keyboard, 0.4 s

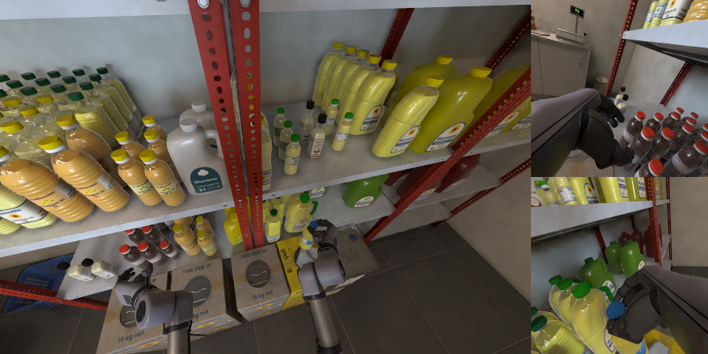R 202 671 337, -38 62 69, 87 0 49, 28, tips 16 25 124, 22 68 125, 5 68 125, -12 43 55, -28 41 50. L -440 683 174, -26 61 75, 94 0 33, 43, tips 15 -17 125, 23 -76 126, 5 -76 125, -11 -40 66, -27 -37 60. Base. Camera 1632, 0 74 67, 100 0 0

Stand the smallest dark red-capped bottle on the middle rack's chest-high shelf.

R> x15 B 0 -37 -0.1
